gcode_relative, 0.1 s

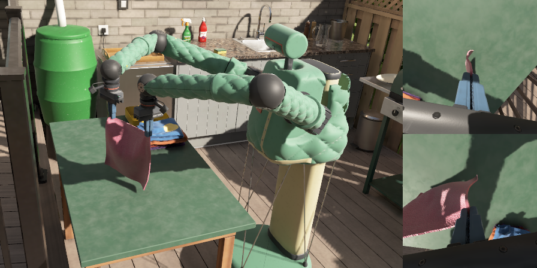R 849 -155 1102, 0 0 -100, 36 -93 0, 3. L 753 60 1102, 0 -1 -100, 97 24 0, 2. Base. Camera 1232 1521 1856, -40 -81 -44, -91 41 7

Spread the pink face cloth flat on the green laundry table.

T1 G91 G1 X-4.1 Y3.1 Z7.2 A0.0 B0.0 C-4.0 S1.9
T2 G91 G1 X12.5 Y7.7 Z6.9 A0.0 B0.2 C-2.5 S0.0
